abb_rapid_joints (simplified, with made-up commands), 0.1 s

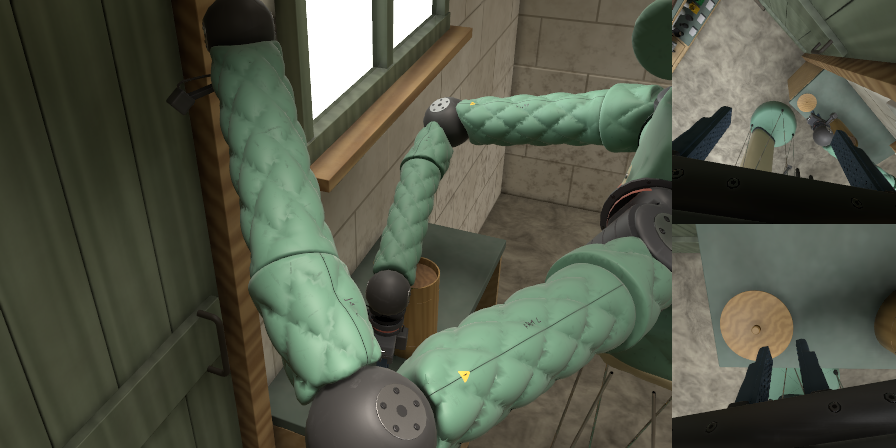R joints 76 13 -108 111 64 -76 87, 530 151 107, 6 1 -100, 30 -95 1, 28. L joints 123 74 -88 115 -66 116 -98, 565 460 717, 0 0 -100, 58 -81 0, 110. Torso joints 771. Camera 23 1156 1220, 43 -71 -55, -87 -49 -4
T_ROB_R: MoveAbsJ [75.7,13.1,-108.4,111.4,64.4,-75.8,86.7], v10, fine, tool0;
T_ROB_R: g_MoveTo 27.6;
T_ROB_L: MoveAbsJ [122.7,74.1,-87.8,115.1,-66.3,115.7,-97.9], v10, fine, tool0;
T_ROB_L: g_MoveTo 110.0;
Set_torso [770.8];

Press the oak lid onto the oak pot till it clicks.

T_ROB_R: MoveAbsJ [73.1,9.9,-109.6,106.2,64.9,-73.6,84.0], v300, fine, tool0;
T_ROB_L: MoveAbsJ [122.7,74.0,-87.8,115.1,-66.2,115.7,-97.8], v10, fine, tool0;
Set_torso [769.8];
